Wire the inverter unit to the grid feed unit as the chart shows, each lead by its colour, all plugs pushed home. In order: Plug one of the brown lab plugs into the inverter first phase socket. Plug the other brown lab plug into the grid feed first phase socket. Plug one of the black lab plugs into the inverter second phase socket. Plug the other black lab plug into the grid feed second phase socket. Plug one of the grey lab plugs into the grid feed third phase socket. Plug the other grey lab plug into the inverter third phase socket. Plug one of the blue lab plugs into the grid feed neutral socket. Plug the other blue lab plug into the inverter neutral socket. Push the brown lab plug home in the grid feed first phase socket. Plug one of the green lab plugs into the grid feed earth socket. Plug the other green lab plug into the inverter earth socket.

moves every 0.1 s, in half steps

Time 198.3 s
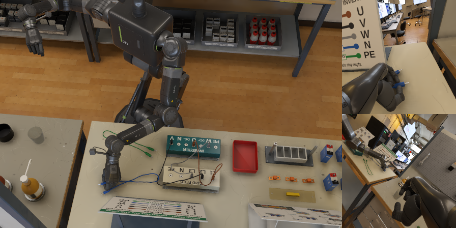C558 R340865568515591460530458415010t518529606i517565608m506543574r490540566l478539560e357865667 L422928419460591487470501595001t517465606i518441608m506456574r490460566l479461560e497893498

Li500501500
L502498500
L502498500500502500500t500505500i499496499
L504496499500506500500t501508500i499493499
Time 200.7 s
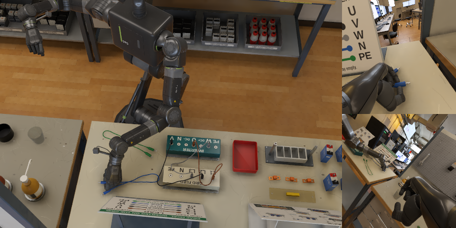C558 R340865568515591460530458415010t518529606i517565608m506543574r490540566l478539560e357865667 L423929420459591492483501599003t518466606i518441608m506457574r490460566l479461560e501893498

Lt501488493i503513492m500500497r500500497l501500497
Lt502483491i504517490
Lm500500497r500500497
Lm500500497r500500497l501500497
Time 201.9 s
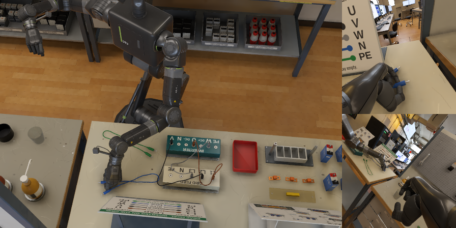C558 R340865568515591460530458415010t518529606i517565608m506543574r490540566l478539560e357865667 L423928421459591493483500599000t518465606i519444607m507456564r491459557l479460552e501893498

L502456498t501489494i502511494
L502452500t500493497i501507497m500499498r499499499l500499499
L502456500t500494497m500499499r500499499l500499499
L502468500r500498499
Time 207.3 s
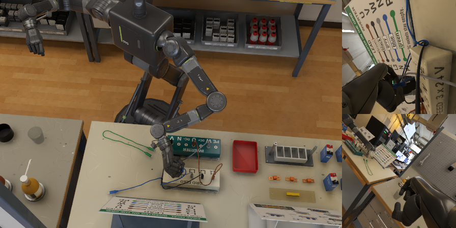C558 R341865568515591460530458415010t518529606i517565608m506543574r490540566l478539560e357865667 L517901423584536460539511591002t518466606i519444608m507455562r490457556l478458551e556862494

L498538498496500491500
L498534500
L500524500
L502514500
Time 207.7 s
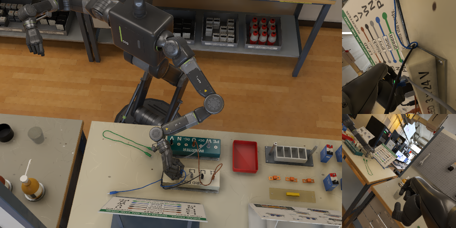C558 R341865568515591460530458415010t518529606i517565608m506543574r490540566l478539560e357865667 L517907423585533459540510591002t518466606i519444608m507455562r490457556l478458551e553865494

L500510500
hold
hold
hold
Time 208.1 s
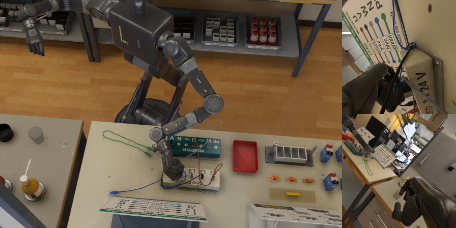C558 R341865568515591460530458415010t518529606i517565608m506543574r490540566l478539560e357865667 L517908423585533459540510591002t517466606i519444608m507455562r490457556l478458551e553866494

hold
hold
L502506498
L502512500
L502518500t501490495i502509495
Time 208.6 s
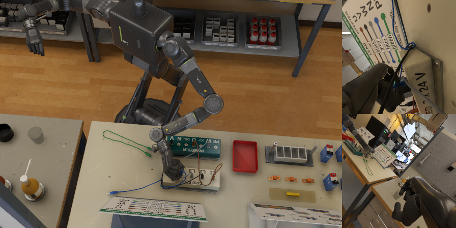C558 R341865569515591460530458415010t518529606i517565608m506543574r490540566l478539560e357865667 L517908423585533459540511591002t517466606i519444608m507455562r490457556l478458551e553866494

L502520502t502488494i502511494
L502522502t502487493i502512493
L503524504t503485492i503514492
L502524502t504484491i503515490
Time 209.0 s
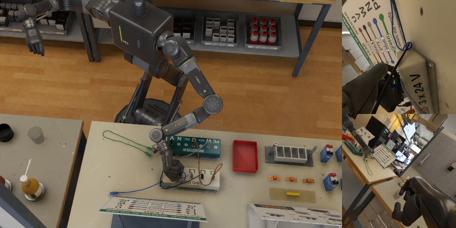C558 R341865569515591460530458415010t518529606i517565608m506543574r490540566l478539560e357865667 L517910423585532459540512591000t515465605i522443608m507455562r490457556l478458551e553867494

L502524502t504483490i500517488
L502520502i503517489
Lt506483491
L502516500
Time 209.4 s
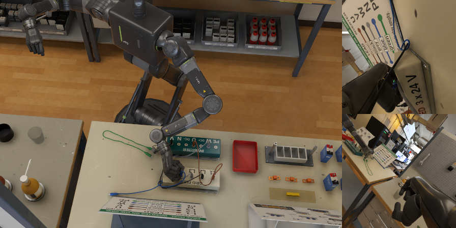C558 R341865569515591460530458415010t518529606i517565608m506543574r490540566l478539560e357865667 L517912423585533459540511591000t513464605i518443608m507455562r490457556l478458551e552868494

hold
hold
hold
L502508500
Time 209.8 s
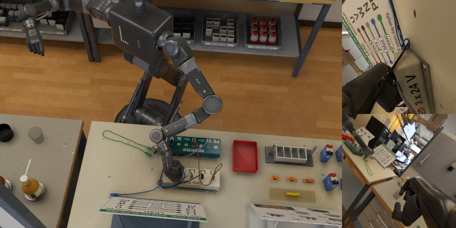C558 R341865569515591460530458415010t518529606i517565608m506543574r490540566l478539560e357865667 L517912423585533459540511591000t513464605i518443608m507455562r490457556l478458551e552868494

L500504498
L500500498
L499498496
hold
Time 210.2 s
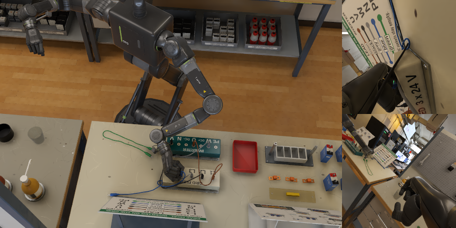C558 R341865569515591460530458415010t518529606i517565608m506543574r490540566l478539560e357865667 L517912423585533459540511591000t514464605i519444608m507455562r490457556l478458551e552868494

hold
hold
Lt505486493i503514492m500501501r500500501l500500501
Lt502500505i500499503m500501505r500500503l501502502
Lt501519511i497480509m500501507r500502507l501502505
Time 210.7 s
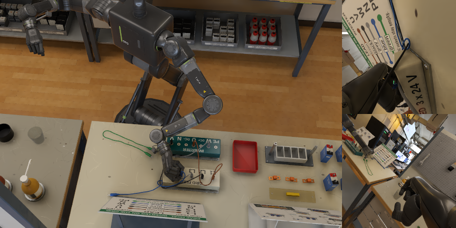C558 R341865569515591460530458415010t518529606i517565608m506543574r490540566l478539560e357865667 L517911423585533459540510591001t514465607i518444609m507456564r490457557l478459551e552868494

L502500498t500525510i496472509m500502509r500503508l501502507
Lt499523507i497469507m500501508r500502506l500501506
Lt498514502i498477502r500501503
Lt499505501i500485500r500500502l500500502
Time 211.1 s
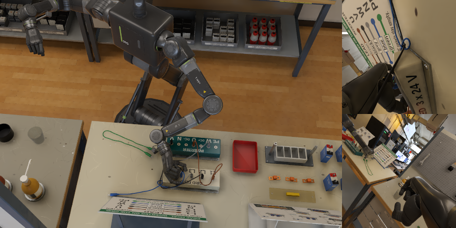C558 R341865568515591460530458415010t518529606i517565608m506543574r490540566l478539560e357865667 L517912423585533459540510591041t514490617i514412619m507457574r490460565l479461558e552868494

Li500491499
L496498501i501496499
L491496504t502500500i501499500
L481486508i501501500
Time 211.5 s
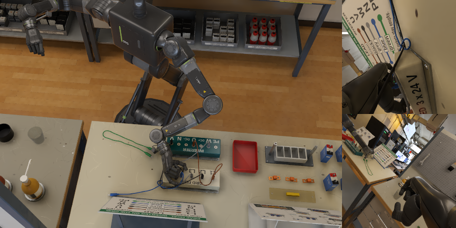C558 R341865568515591460530458415010t518529606i517565608m506543574r490540566l478539560e357865667 L517911423585533459540511591045t514492618i515406618m507457574r490460566l479461560e552868494

L474474511i501503500
L470454512i500504500
L470428512i500504501
L468418502501498506500i500503501
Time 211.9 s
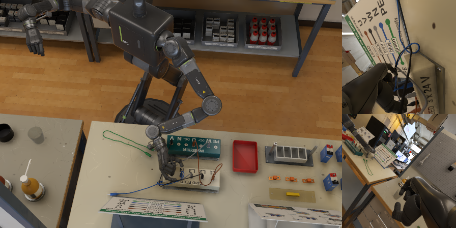C558 R341865568515591460530458415010t518529606i517565608m506543574r490540566l478539560e357865667 L511904425585533459540510591043t515492618i515411618m507457574r490460566l479461560e551867493

L463426489501494516500i500503500
L453452476503490526500
L447472467504486532500e448508475
L442484462505486538500i500501500
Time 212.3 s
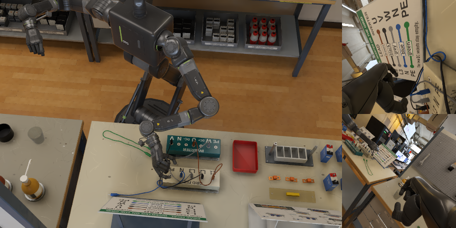C558 R341865569514591460530458415010t518529606i517565608m506543574r490540566l478539560e357865667 L503893422582545464533514593042t515492618i515414618m507457574r490460566l479461560e545867489

L442486460505486540500
L444488464505486540500
L447488465505484538500
L449490469503484538500
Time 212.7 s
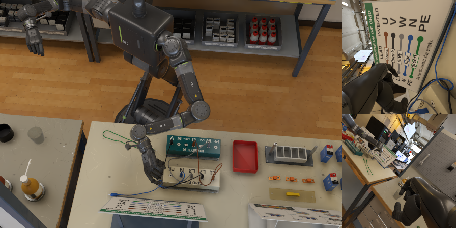C558 R341865568515591460530458415010t518529606i517565608m506543574r490540566l478539560e357865667 L492892415570566474519518597041t515492618i515414618m507457574r490460566l479461560e533869485

L450490471503486538500
L454492474504486540500
L457492476504486540500
L459494479505486540500
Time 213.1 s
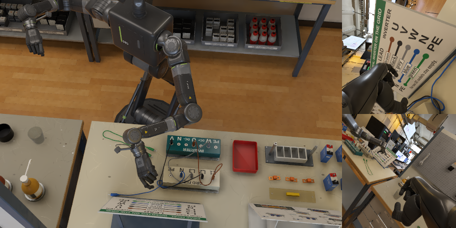C558 R341865568515591460530458415010t518529606i517565608m506543574r490540566l478539560e357865667 L482891410553583482504519598041t515492618i515415618m507457574r490460566l479461560e524870483

L460494483505486538500
L465496486505484538500
L468498490503484538500
L470498493504484540500
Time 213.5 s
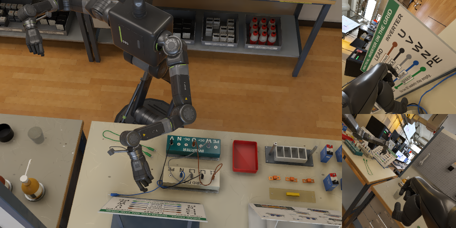C558 R340865568515591460530458415010t518529606i517565608m506543574r490540566l478539560e357865667 L474891407532594489490515598041t515492618i515415618m507457574r490460566l479461560e517871482

L471500497504486540500e490504500
L475502499505486538500
L478504502505486538500
L481504506505486538500
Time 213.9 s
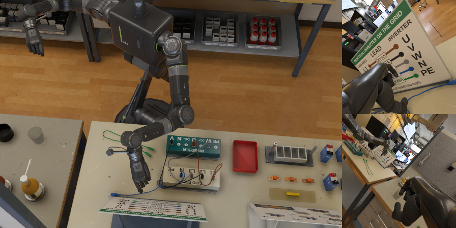C558 R341865568515591460530458415010t518529606i517565608m506543574r490540566l478539560e357865667 L468892407508599493477508597041t515492618i515415618m507457574r490460566l479461560e515872482

L481506510504484540500
L484508511504484540500
L484508513505484540500
L487508515505486538500
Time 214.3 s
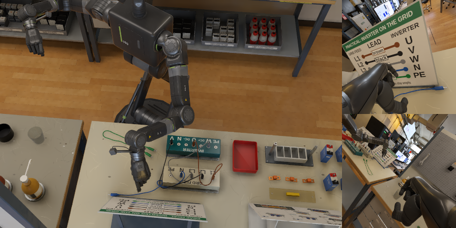C558 R341865568515591460530458415010t518529606i517565608m506543574r490540566l478539560e357865667 L463893409483598495466499594041t515492618i515415618m507457574r490460566l479461560e516877485

L487510517505486538500
L489518518505486536500
L491526516504488532500
L494542511502492522500
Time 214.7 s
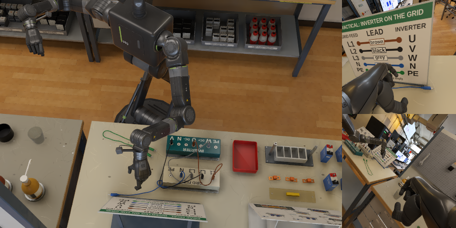C558 R341865568515591460530458415010t518529606i517565608m506543574r490540566l478539560e357865667 L460896412461592495459487591041t515492618i515415618m507457574r490460566l479461560e518883489

L497558505502496512500
L500564500501498504500
L502554500
L500534500
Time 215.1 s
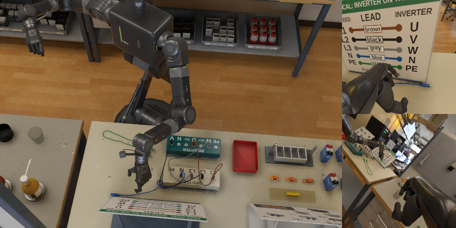C558 R341865568515591460530458415010t518529606i517565608m506543574r490540566l478539560e357865667 L459907413456590495458485590041t515492618i515415618m507457574r490460566l479461560e519888493

hold
L502504500
hold
hold
hold
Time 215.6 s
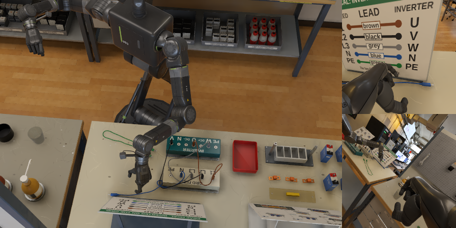C558 R341865568515591460530458415010t518529606i517565608m506543574r490540566l478539560e357865667 L459909413456590495458485590041t515492618i515415618m507457574r490460566l479461560e519889494

hold
L502498502
hold
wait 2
L502512500
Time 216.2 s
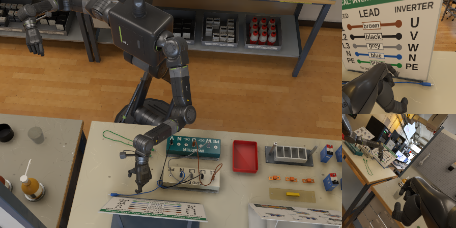C558 R341865568515591460530458415010t518529606i517565608m506543574r490540566l478539560e357865667 L459909413456590495458485590041t515492618i515415618m507457574r490460566l479461560e519889494

L502528500e507504505
L502546500
L504552499500500502500
L502550500
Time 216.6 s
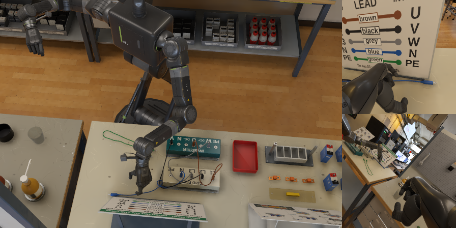C558 R341865568515591460530458415010t518529606i517565608m506543574r490540566l478539560e357865667 L459916413456590495459485590041t515492618i515415618m507457574r490460566l479461560e520890496

L502540500
L502530500
L502524500
L501518504
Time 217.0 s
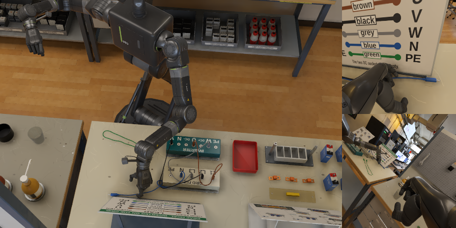C558 R341865568515591460530458415010t518529606i517565608m506543574r490540566l478539560e357865667 L459923413456589495458484590041t515492618i515415618m507457574r490460566l479461560e520892498

L498510509
L497504519
L497502527
L497502535
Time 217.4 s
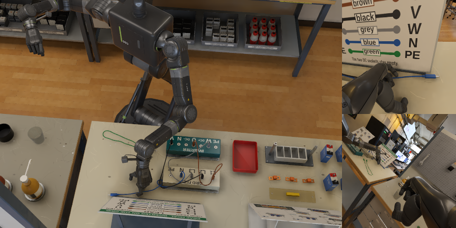C558 R341865568515591460530458415010t518529606i517565608m506543574r490540566l478539560e357865667 L459924416456589495458485590042t515492618i515414618m507457574r490460566l479461560e521894499

L495502538
L495502538
L495502538i499501500
L495502538
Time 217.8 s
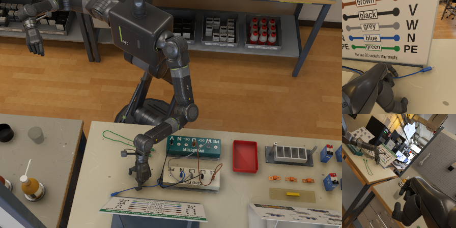C558 R341865568515591460530458415010t518529606i517565608m506543574r490540566l478539560e357865667 L458924423456589494458485590042t515492618i515414618m507457574r490460566l479461560e523896503

L495502538
L495502538
L495502538
L495502538
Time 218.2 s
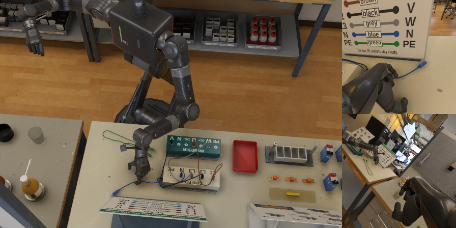C558 R341865568515591460530458415010t518529606i517565608m506543574r490540566l478539560e357865667 L456924430456589494458485590042t515492618i515414618m507457574r490460566l479461560e525899506

L495502536
L495502538
L493502538e510504512
L495502538e510504512
